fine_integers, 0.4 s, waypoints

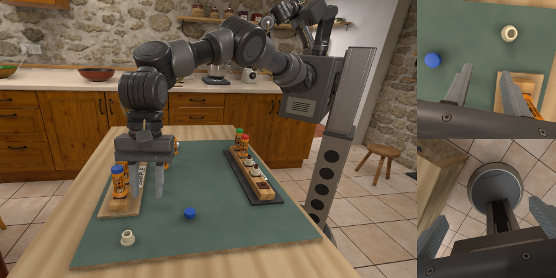R 317 15 1144, 0 0 -100, 0 -100 0, 110. L 165 914 936, -11 13 -99, 80 59 -1, 38. Base. Camera -153 1160 1222, 52 -76 -38, -81 -58 5
31688,1468,114375,-31411,17,-10,11000,16548,91416,93641,-13433,-26626,-1059,3831,0,0,0

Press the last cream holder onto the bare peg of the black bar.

31672,1450,114380,-31413,19,4,11000,15332,98081,90317,-14668,-25323,-1746,3831,-17,0,5
